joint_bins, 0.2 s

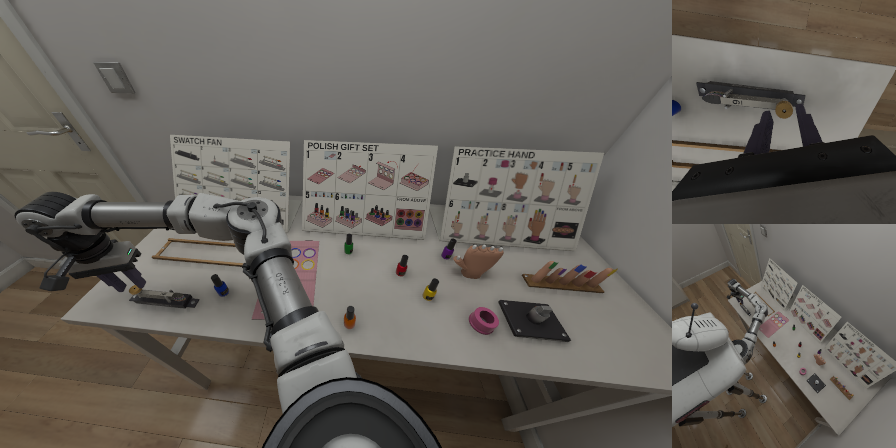R joints -29 95 -87 74 -86 94 -99, 483 563 66, 0 0 -100, -39 92 0, 33. Torso joints 529. Base. Camera 253 13 548, 73 11 -67, 15 -99 0

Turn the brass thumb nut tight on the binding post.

128 127 127 128 127 127 128 76 128 128 128 128
